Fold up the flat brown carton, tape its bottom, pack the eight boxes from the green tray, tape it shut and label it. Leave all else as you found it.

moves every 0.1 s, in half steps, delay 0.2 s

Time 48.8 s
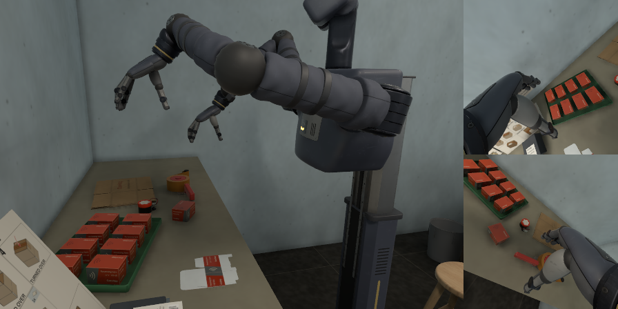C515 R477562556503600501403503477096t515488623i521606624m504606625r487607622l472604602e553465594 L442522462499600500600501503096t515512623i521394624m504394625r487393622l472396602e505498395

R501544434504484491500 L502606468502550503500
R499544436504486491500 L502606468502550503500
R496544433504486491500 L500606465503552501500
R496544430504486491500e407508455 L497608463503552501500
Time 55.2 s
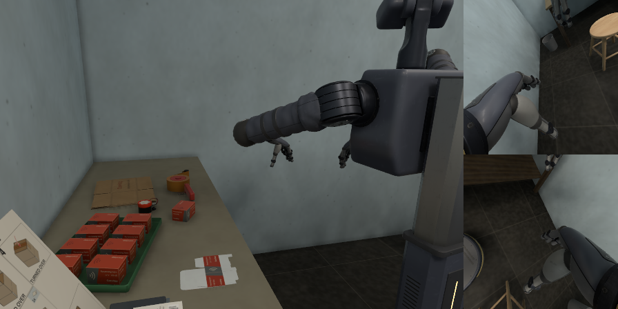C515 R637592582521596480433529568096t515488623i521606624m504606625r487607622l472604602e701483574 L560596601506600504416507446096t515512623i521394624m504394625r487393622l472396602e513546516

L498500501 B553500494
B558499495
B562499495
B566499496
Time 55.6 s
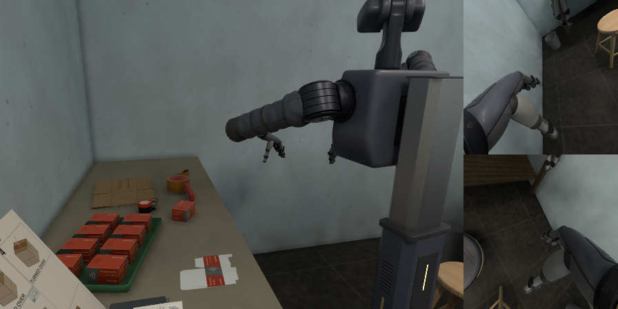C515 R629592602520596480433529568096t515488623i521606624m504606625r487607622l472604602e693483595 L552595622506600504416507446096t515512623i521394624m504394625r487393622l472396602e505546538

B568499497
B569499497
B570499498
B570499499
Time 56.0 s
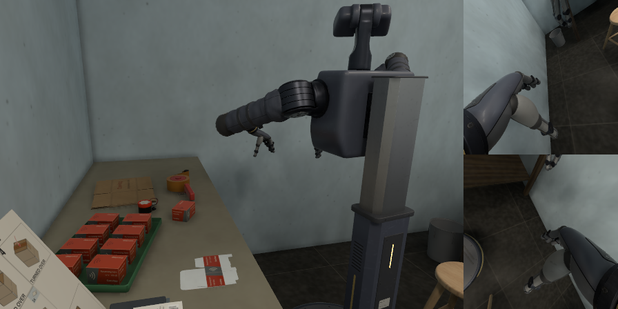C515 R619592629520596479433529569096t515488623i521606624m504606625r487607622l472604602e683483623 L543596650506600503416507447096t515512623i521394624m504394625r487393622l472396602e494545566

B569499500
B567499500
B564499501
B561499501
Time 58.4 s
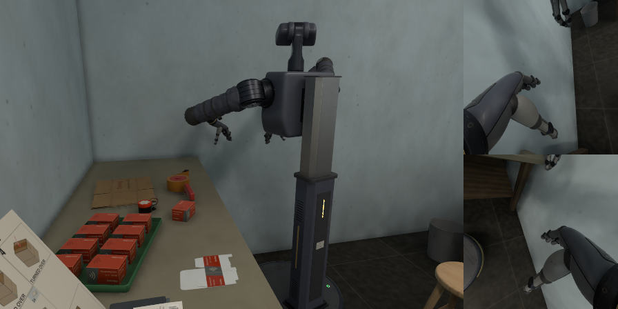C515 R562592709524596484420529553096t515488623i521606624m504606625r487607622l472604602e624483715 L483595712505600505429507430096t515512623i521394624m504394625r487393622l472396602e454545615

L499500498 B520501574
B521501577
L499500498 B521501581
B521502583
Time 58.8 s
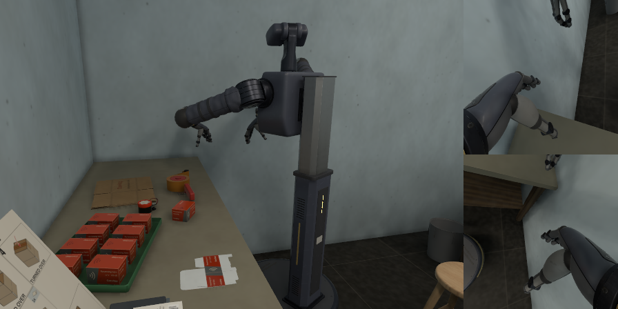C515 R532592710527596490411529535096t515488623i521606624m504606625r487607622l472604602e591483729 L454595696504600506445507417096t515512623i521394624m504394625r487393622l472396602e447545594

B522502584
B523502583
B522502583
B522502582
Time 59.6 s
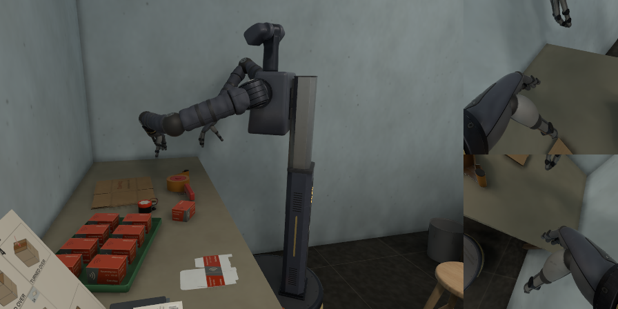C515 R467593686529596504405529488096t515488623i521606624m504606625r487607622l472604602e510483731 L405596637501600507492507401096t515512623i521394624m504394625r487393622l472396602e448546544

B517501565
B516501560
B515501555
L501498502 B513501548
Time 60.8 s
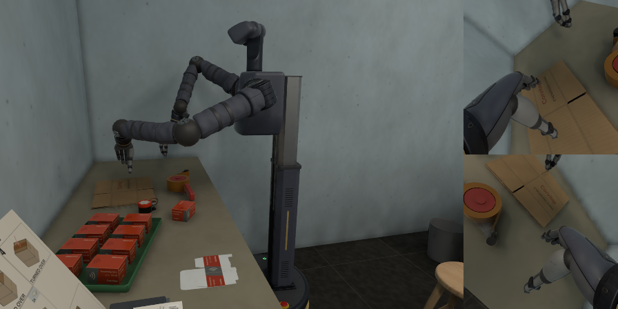C515 R428593646525596515418529451096t515488623i521606624m504606625r487607622l472604602e453483707 L391596576498600507532507406096t515512623i521394624m504394625r487393622l472396602e465546510

hold
L500498500
hold
hold
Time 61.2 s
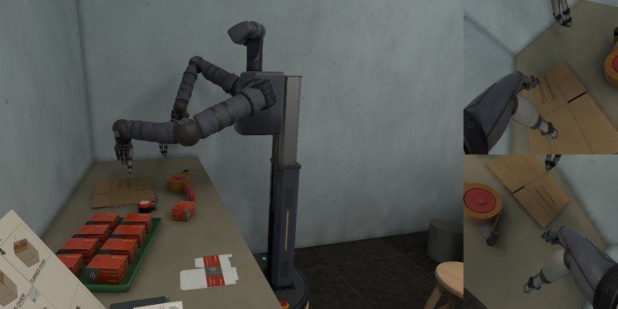C515 R428592646525596515418529451096t515488623i521606624m504606625r487607622l472604602e453483707 L391596576498600507532507406096t515512623i521394624m504394625r487393622l472396602e465546510

hold
Rt504502501i500502499
Rt531521502i501510496m500507499r500502499
Rt555551491i503526485m500518496r499512496l498504498
Rt553577471i505533477m500531489r497520491l494509493
Rt518587455i505527478m500536480r496532480l491515487
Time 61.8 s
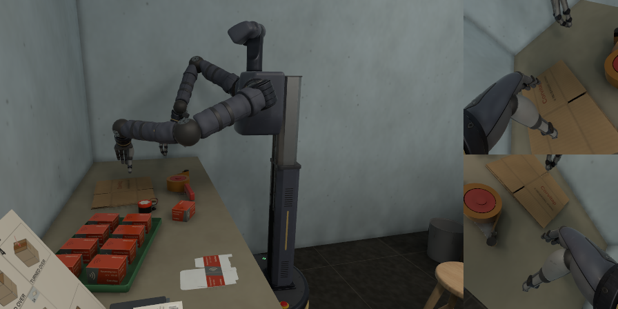C515 R428592646525596515418529451096t536499625i522611622m504611625r487608621l472605602e453483707 L391595576498600507532507406096t515512623i521394624m504394625r487393622l472396602e465546510

Rt488565462i503517483m501523485r496524483l491515485
Rt479535479i501507492m501511491
Rm500505495r499503496
Rt492505498m500504496r500503496l498503496
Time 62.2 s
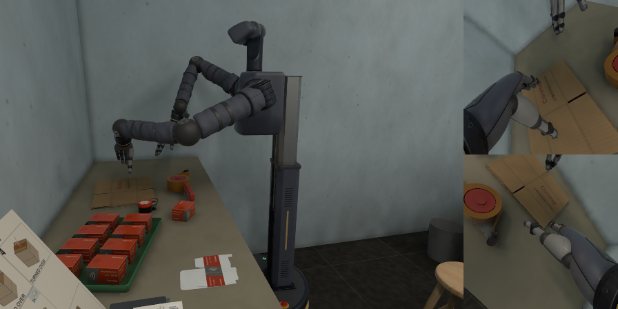C515 R428592646525596515418529451040t572589583i526641600m504648607r483640603l464617593e453483707 L391595576498600507532507406096t515512623i521394624m504394625r487393622l472396602e465546510

R501504502502512503500t494503500i500501499r500502497 L500512500
R503514501509540511500t496502500i500501499 L500536500
R502522499507562517500i500501498 L498554501
R497528499502568515500t500501499i500502497 L496560500
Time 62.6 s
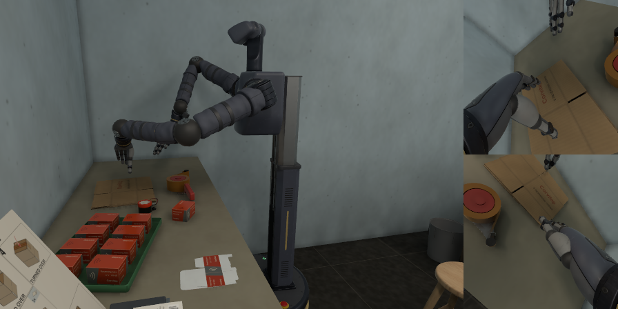C515 R428593646524596515414528458029t556603576i526641600m504653602r482645598l461620589e452486707 L391598576498600507532507406096t515512623i521394624m504394625r487393622l472396602e465547511

R497536502489554504500t501500499 L497558499
R496546505469526490500t499501499e509534532 L498558501
R495546507466492485500e515512526 L499552503
R498538504485458490500t500500499e498494492 L499544503
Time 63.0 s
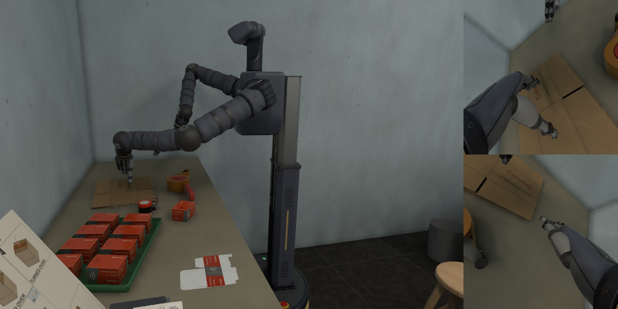C515 R428600646522597501403522498028t556603575i526640601m505653602r482645598l461620589e449496709 L390611576498600507532507406096t515512623i521394624m504394625r487393622l472396602e466553515

R498530497505438497500t501500500 L500538500
R498526492518432503500e469484444 L500536496
R499518491519446505500e475492454 L501526497
R501508497509474504500t499500500e489498477 L501512502
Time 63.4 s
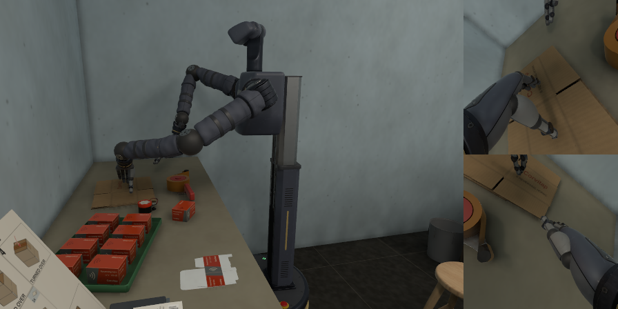C515 R427609646529596503411528465028t556604574i526641601m505653602r482645598l461620589e446494702 L390620577498600507532507406096t515512623i521394624m504394625r487393622l472396602e466557519

Re498500497
L501498502
hold
hold
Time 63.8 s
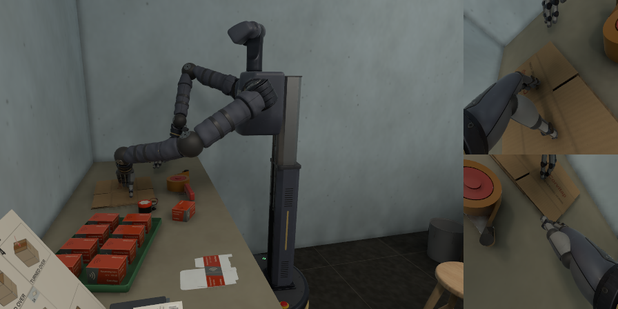C515 R427610646525596515418529451028t555604574i526641601m505653602r482645598l461620589e444493699 L390623577498600507532507406096t515512623i521394624m504394625r487393622l472396602e466558520

hold
R501500497
hold
hold
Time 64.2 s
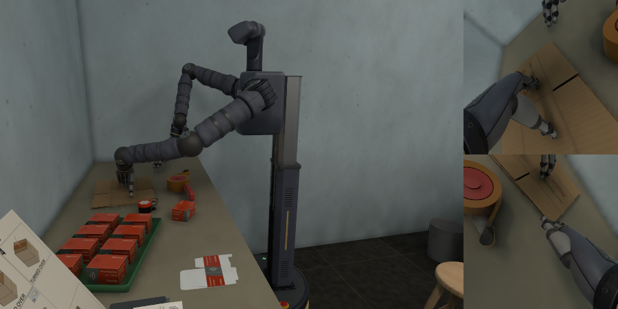C515 R427610646525596515418529451028t555604574i526641601m505653602r482645598l461620589e444493699 L390623576498600507532507406096t515512623i521394624m504394625r487393622l472396602e466558520

hold
L500502500
L500506500
L501508502
L500510500
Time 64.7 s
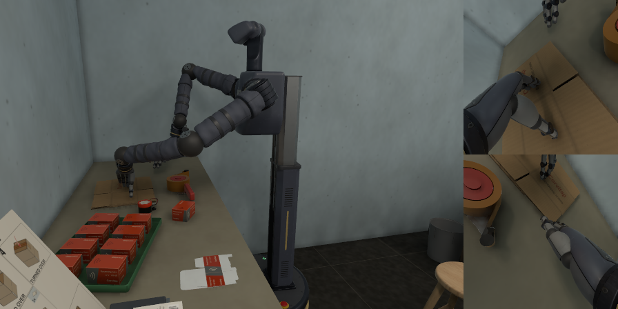C515 R427611646525596515418529451028t555604574i526641601m505653602r482645598l461620589e444493699 L390623576498600507532507406096t515512623i521394624m504394625r487393622l472396602e466558520

L499510505
L496510516
L492508526t500497501
L490508531t500494502
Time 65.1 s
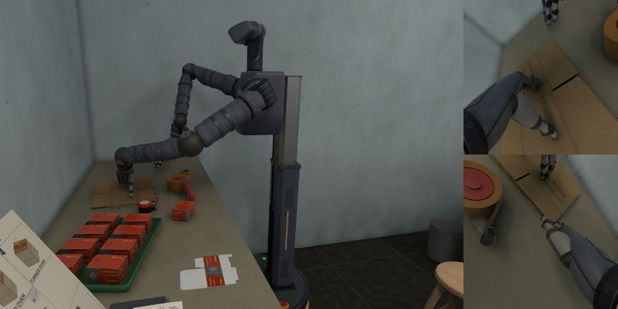C515 R427610646525596514418529451028t555604574i526641601m505653602r482645598l461620588e444493699 L390624577498600506533506406096t515516622i521394624m504394625r487393622l472396602e465558522

L491508536t500492503
Rl500502497 L490508534t501491503
L490508534t501489504
L490508534t501488504
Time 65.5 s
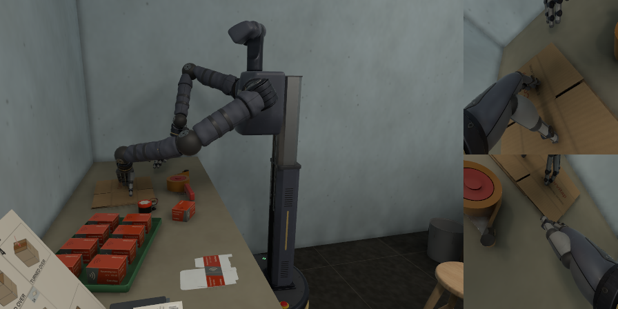C515 R427610646525596515418529451028t555604574i526641601m505653602r482645598l460620588e444493699 L387624583498600506533506406096t514518621i521394624m504394625r487393622l472396602e463558528

L490508534t501488504
L491510533t500488504
L493510527t500487504
L497510515
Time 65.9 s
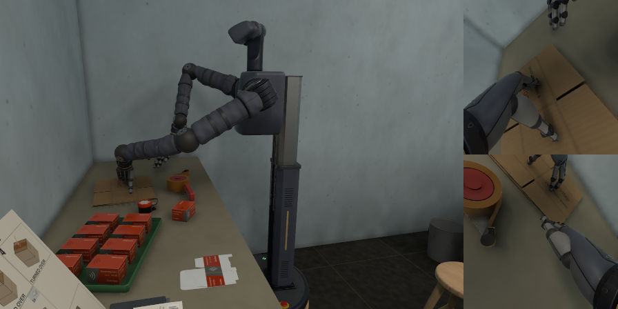C515 R427610646525596515418529451028t555604574i526641600m505653602r482645598l461620589e444493699 L385624590498600506533506406096t515516622i521394624m504393625r487393622l472396602e460557535

Lt501487504
L501510502t501487504
Lt501486504
hold
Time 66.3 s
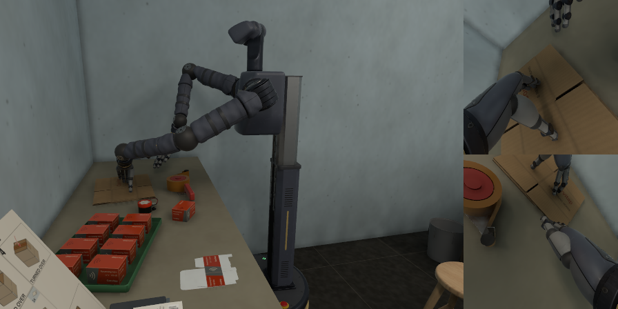C515 R427610646525596515418529451028t555604574i526641600m505653602r482645598l461620589e444493699 L384624593498600505533506406096t515514622i521394624m504393625r487393622l472396602e460556537

hold
Lt501487503
hold
hold
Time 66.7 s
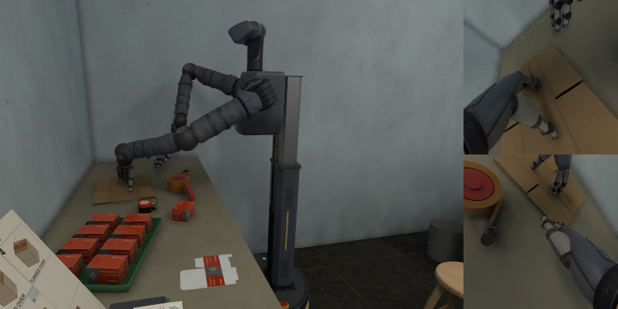C515 R427610646525596514418529451028t555604574i526641600m505653602r482645598l461620589e444493699 L384624592498600505533505406096t515513623i521394624m504393625r487393622l472396602e460556537

hold
hold
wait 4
R498472501e513482511 L502488503
R498442501e528468528 L502464503
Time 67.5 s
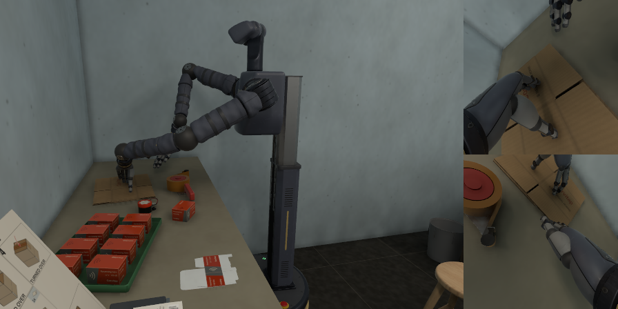C515 R427610646525596515418529451028t555604574i526641600m505653602r482645598l461621588e444493699 L384624592498600505533505406096t515512623i521394624m504393625r487393622l472396602e460556537

R500430500e534466534 L500436500t500497501
R503432498e533470532 L503414501t499508498
R502432499e532464519 L503400501501500502500t499511498
R500438500e531466517 L500404500
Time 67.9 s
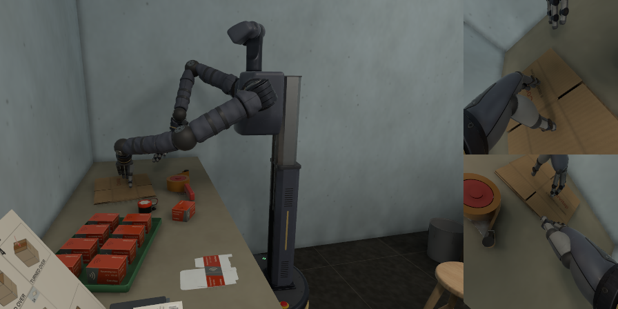C515 R427598646525596514418529451028t555604574i526641600m505653602r482645598l461621588e451486706 L384614593498600506532506406093t516502626i521394624m504393625r487393622l472396602e459552530

R500462500e519484512 L499440498t500504499
R500488500e505498504
Re499500498 L498500501
hold
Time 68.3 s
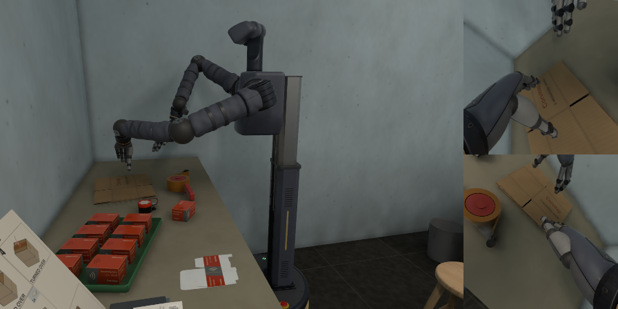C515 R428588646525596514418529451028t555604574i526641600m505653602r482645598l461621588e455482709 L385597593497600506532507406096t515512623i521394624m504393625r487393622l472396602e458547525

hold
Rl499502497
R501500502 L503498501
hold
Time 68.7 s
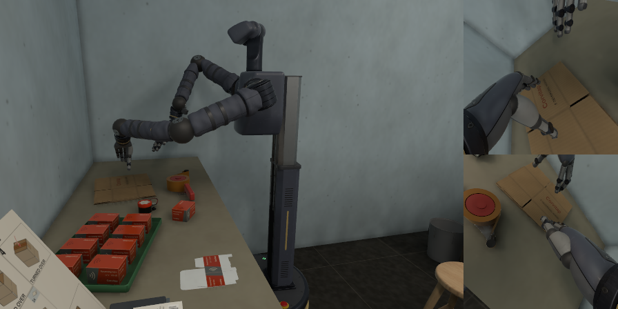C515 R427588646525596514418529451028t555604574i526641600m505653602r482645598l461621588e455482709 L384598593497600506532507406096t515512623i521394624m504393625r487393622l472396602e458547526

hold
hold
B500500497
B500500487
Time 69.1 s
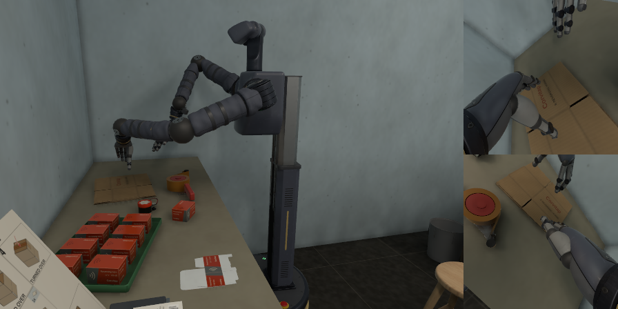C515 R427588646525596514418529451028t555604574i526641600m505653602r482645598l460621588e455482709 L384597593497600506532507406096t515512623i521394624m504393625r487393622l472396602e458547525

B500500473
R500500504 L501500506 B500500459
B500500447
R500500504500500500500 B500500438
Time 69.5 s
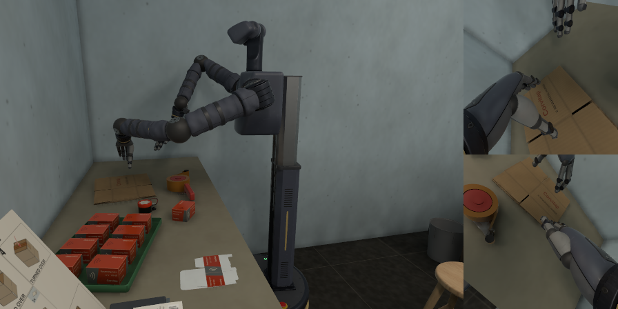C515 R430588654526596513415529457028t555604574i526641600m505653602r482645598l460621588e463482715 L384597604498600507525507404096t515512623i521394624m504393625r487393622l472396602e452547532

L501498502 B500500432
R503500501 B500500429
B500500428
B500500430
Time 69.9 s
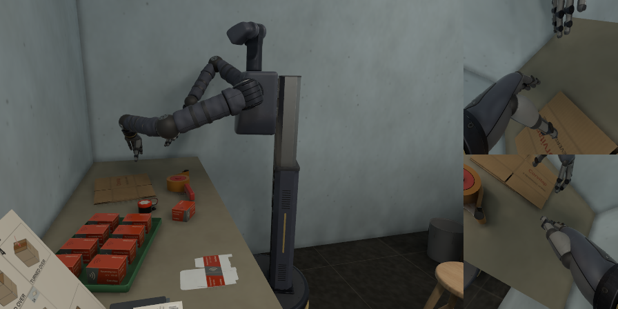C515 R440588673528596508408529473028t555604574i526641600m505653602r482645598l460621588e480482725 L385597633499600507508507401096t515512623i521394624m504393625r487393622l472396602e442547546

B500500435
B500500443
B500500453
R498498497 B500500465
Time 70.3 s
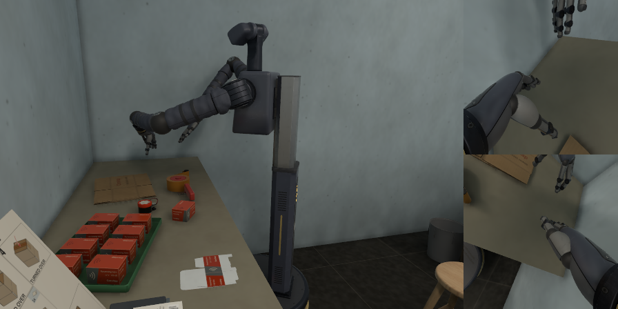C515 R457588694529596501405529494029t555604574i526641600m505653602r482645598l460621588e511482737 L395597667501600507485507401096t515512623i521394624m504393625r487393622l472396602e429547573

L498500497 B500500479
B499500492
R498500497 L497500495 B491500499
L500500496 B479500501
